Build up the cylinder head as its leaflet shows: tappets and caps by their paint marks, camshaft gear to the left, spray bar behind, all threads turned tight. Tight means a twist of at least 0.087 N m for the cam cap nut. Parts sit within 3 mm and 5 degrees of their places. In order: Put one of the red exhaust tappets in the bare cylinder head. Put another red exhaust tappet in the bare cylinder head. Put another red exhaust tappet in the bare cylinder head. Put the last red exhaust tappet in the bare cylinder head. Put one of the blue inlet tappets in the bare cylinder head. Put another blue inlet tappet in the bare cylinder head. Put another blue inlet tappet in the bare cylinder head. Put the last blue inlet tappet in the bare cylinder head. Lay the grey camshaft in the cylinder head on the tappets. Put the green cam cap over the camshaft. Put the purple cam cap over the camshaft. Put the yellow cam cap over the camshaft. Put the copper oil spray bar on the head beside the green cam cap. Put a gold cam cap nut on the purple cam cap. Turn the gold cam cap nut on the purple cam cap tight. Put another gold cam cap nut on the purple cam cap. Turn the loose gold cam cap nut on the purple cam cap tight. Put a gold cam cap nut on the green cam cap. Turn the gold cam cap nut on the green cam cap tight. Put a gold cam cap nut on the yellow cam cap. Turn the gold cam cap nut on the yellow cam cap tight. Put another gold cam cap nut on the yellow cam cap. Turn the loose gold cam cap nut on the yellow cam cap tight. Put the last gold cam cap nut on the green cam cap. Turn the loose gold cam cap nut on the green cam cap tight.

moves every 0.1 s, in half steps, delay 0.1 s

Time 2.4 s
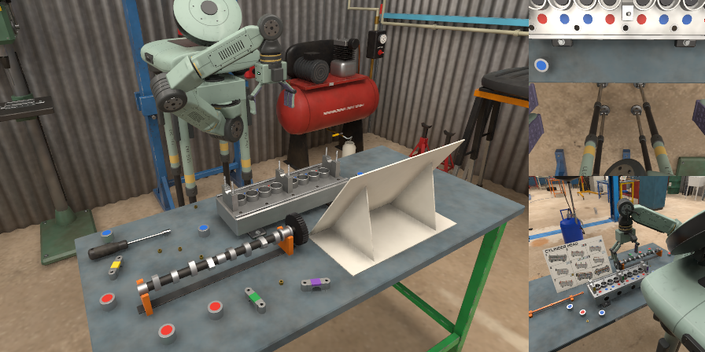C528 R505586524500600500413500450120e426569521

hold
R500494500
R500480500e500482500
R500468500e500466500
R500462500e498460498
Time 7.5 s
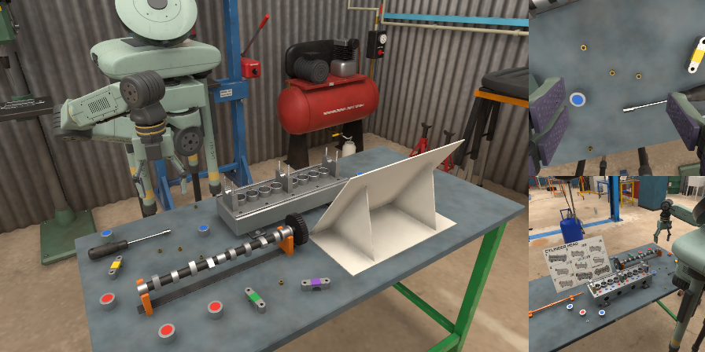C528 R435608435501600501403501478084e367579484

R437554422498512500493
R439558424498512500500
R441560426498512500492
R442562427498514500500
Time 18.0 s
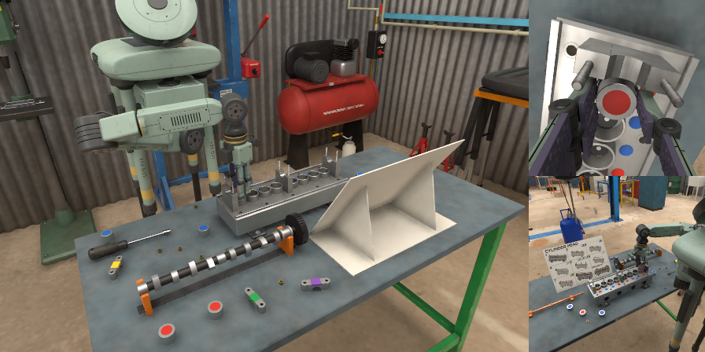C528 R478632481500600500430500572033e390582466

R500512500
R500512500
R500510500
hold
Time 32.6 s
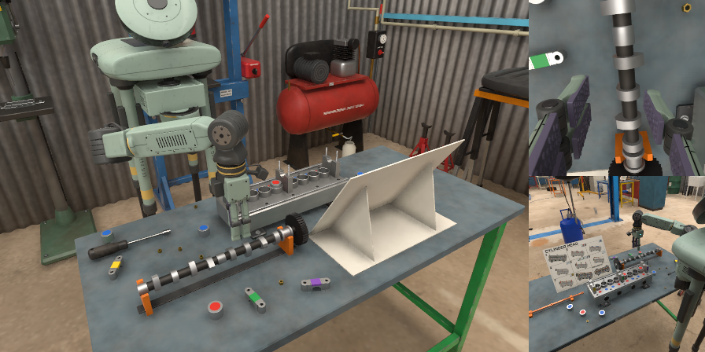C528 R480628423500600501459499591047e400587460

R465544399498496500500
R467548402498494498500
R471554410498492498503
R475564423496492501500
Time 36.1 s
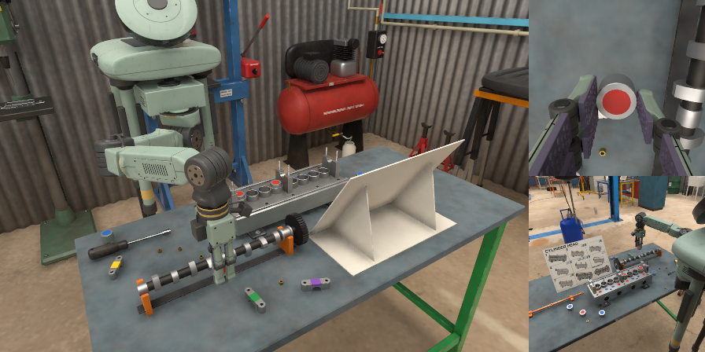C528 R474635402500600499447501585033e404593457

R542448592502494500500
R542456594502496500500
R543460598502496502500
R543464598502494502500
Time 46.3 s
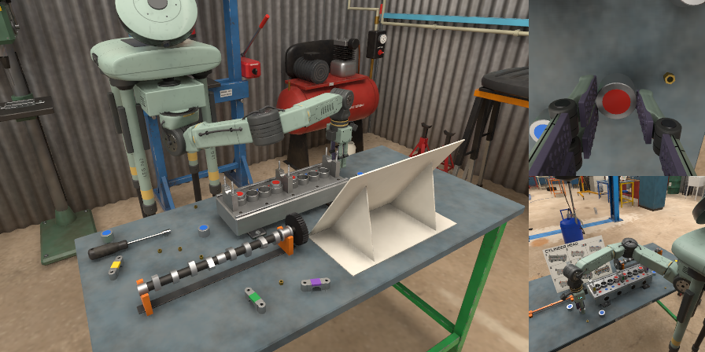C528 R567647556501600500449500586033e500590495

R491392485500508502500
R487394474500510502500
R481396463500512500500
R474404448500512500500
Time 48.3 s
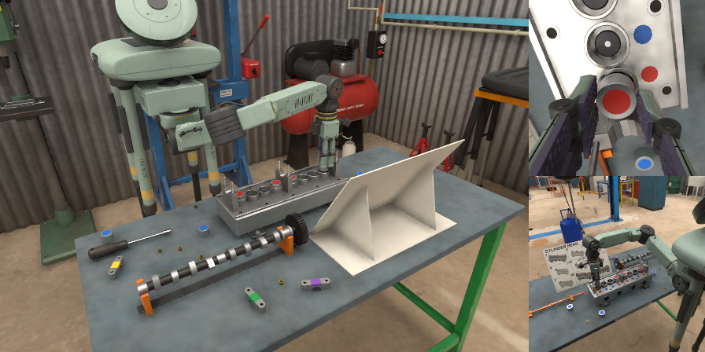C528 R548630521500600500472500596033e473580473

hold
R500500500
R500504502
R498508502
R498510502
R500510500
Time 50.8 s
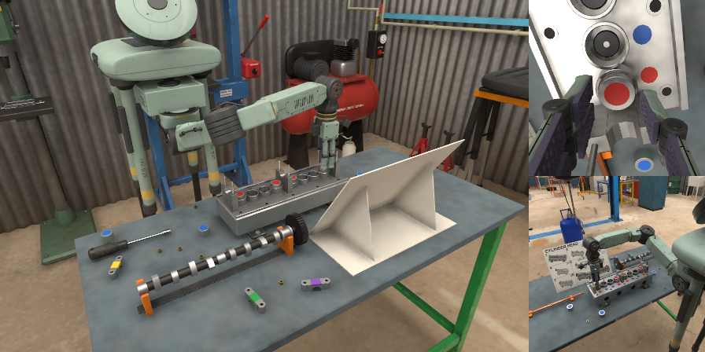C528 R548629521500600500472500596041e473579473

R507420505500498500503
R528444519500496500500
R553470533500494500500
R578496548500494500500
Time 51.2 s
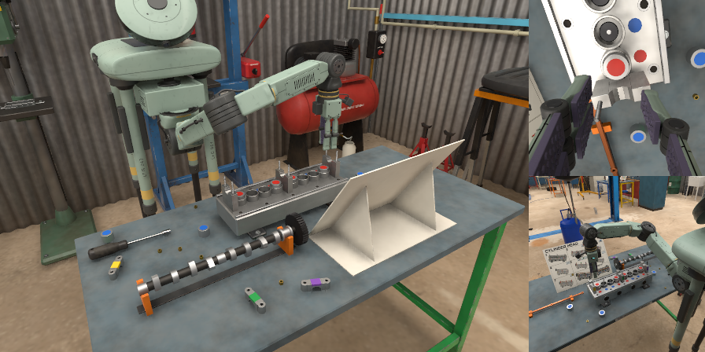C528 R550613523500600500471500596044e475573478

R592512556500494500500
R597528559500494500500
R595540560500494498504
R585558553500494498500
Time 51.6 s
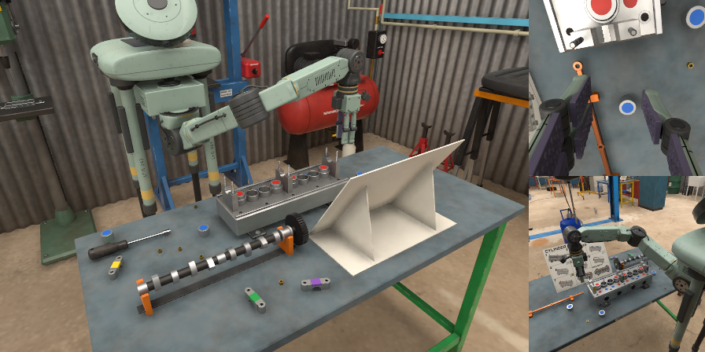C528 R568614534499600501466499594043e491575493

R576574547500492498505
R562594537500492498500
R544604526499492496500
R527608515499494496500
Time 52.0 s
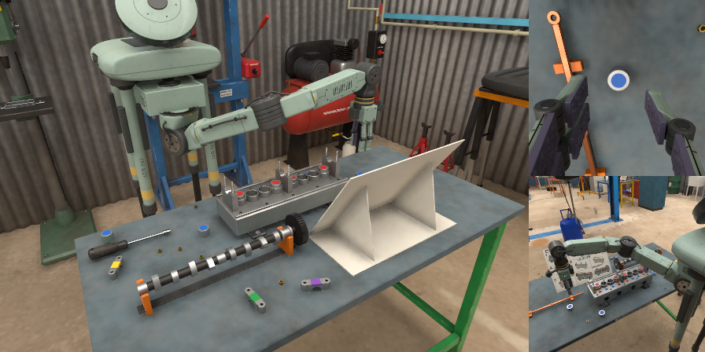C528 R584628544499600500462499592049e504584507

R516598507500494498500
R507574505
R502548502
R500522500
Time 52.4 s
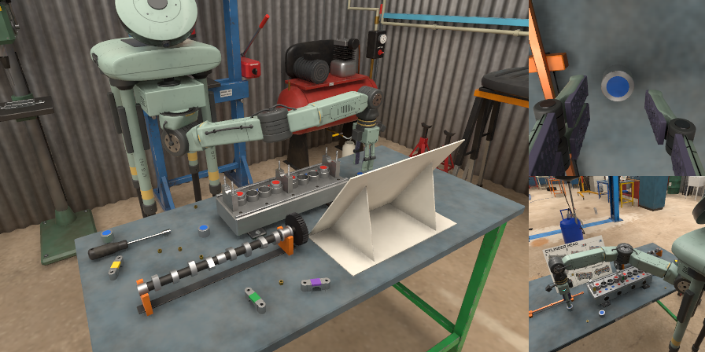C528 R588648546499600500458500591049e507593507

hold
hold
hold
R500510500
R500520500
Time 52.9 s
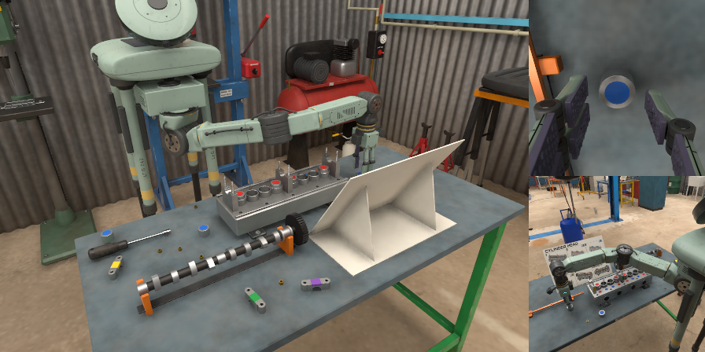C528 R588651546500600500458500591049e507595506

R500526500
R500522500
R500514500
hold
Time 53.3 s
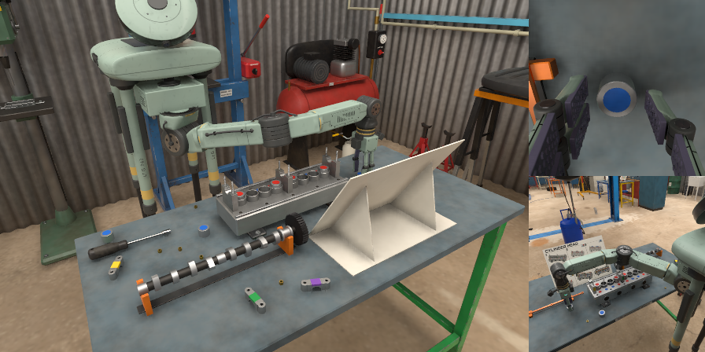C528 R588655546500600500458500591049e507597506

hold
R500498500500500500481
hold
hold
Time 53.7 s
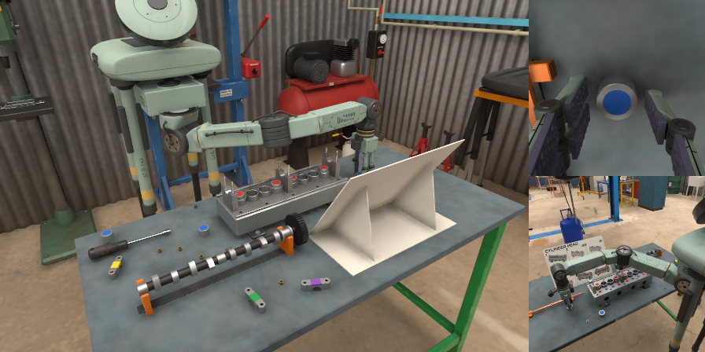C528 R588655546500600500458500591047e507597506

hold
hold
hold
hold
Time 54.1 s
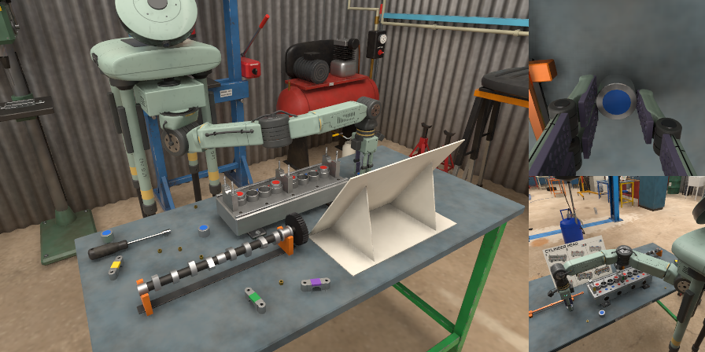C528 R588655546500600500458500591033e507597506

R500500500500500500496
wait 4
R500488500
R500472500
R500442500
R498418500500498500500
R495398497
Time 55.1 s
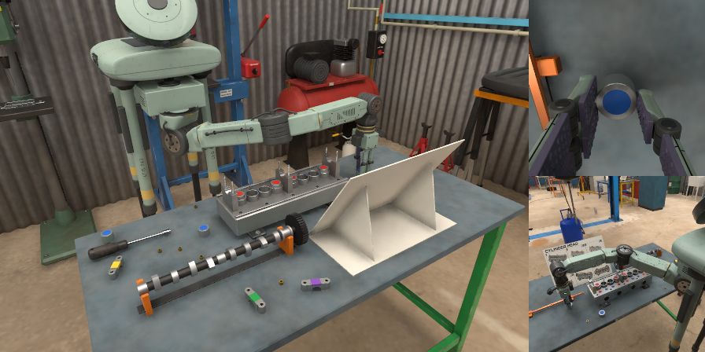C528 R588650546500600500458500591033e507594506

R489394494500498500500
R477390486500498500500
R466396480500496500500
R451404468
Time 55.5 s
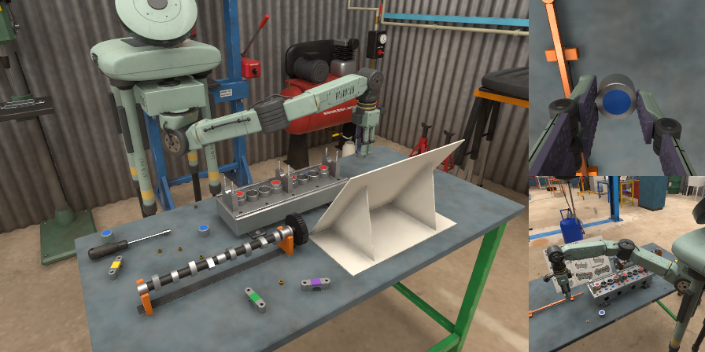C528 R585628545500600500457500590033e504584508

R438420461500496502500
R424440451
R412454445500498502500
R406474442500498502500
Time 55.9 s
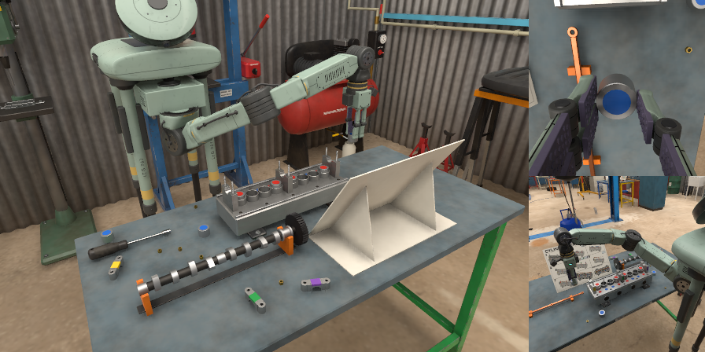C528 R573611537501600500454500589033e495575499

R403490441500498502500
R407510440500496502500e422506421
R407524440
R419550448501498504500
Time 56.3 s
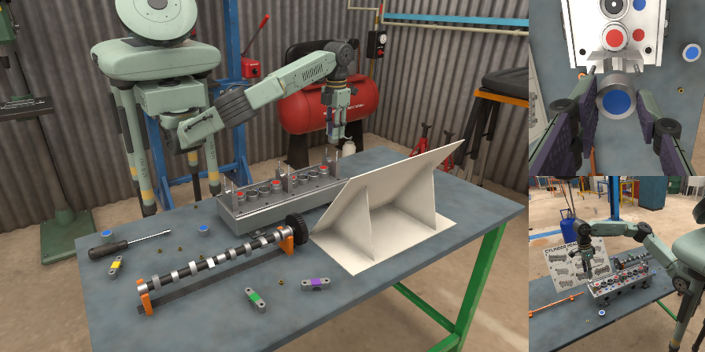C528 R554608525502600500452501588033e478572481

R433572458501498504500
R456586474500496502500
R479582486
R493562495
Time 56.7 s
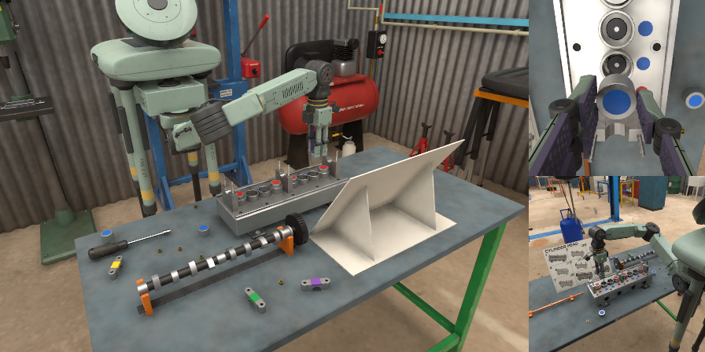C528 R540621516501600500451500587033e465578469

R498542498
R500520500
hold
hold
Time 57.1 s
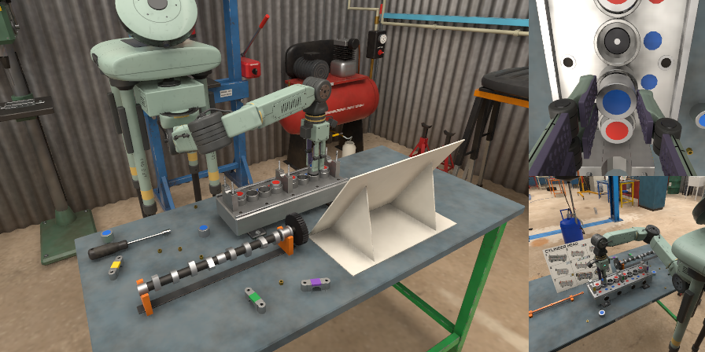C528 R539631516500600500450500587033e464582466

hold
R500500502
R500504502
R500506502
R500508500
R500510500
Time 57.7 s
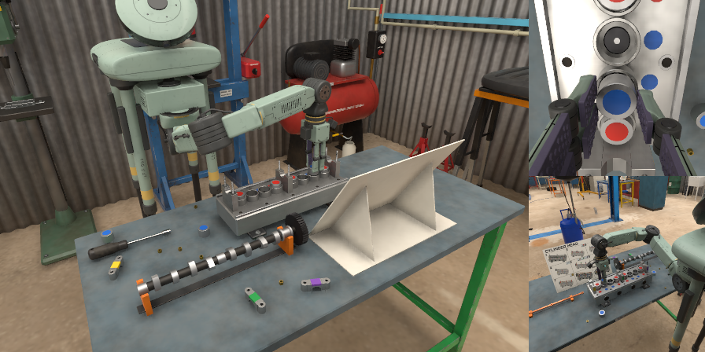C528 R539631516500600500450500587033e464583466

R500510500
R500510500
R500510500
R500510500
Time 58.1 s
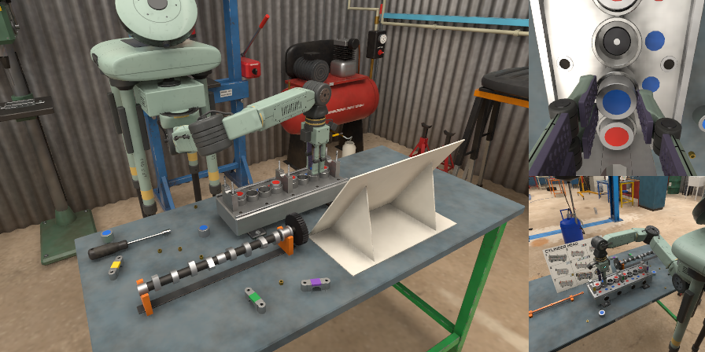C528 R539633516500600500450500587033e464584466

R500508500
R500506500
hold
hold
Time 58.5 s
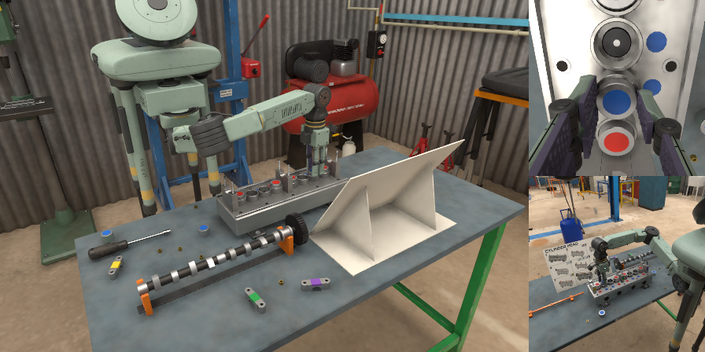C528 R539635516500600500450500587033e464584466

R500504500500500500510
R500504500500500500507
R500502500
hold
hold
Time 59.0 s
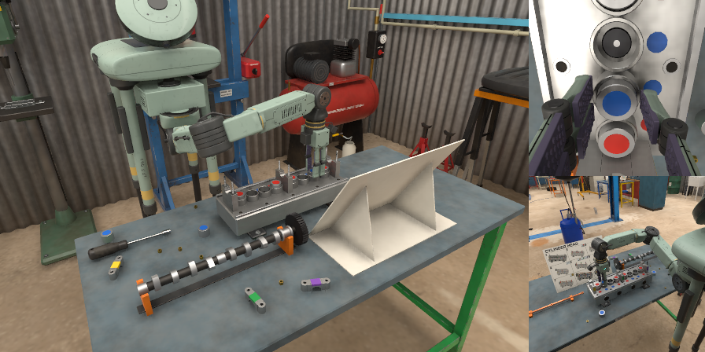C528 R539636516500600500450500587041e464585466

hold
R500486500
R500470500
R499440504
R500418512498500500503
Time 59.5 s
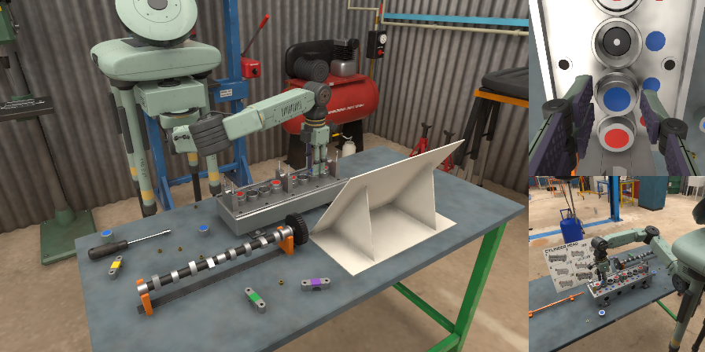C528 R539633516501600500450500587041e464583466

R500408535
R501416559500500502504
R499442584
R501472602500500500500e549480544
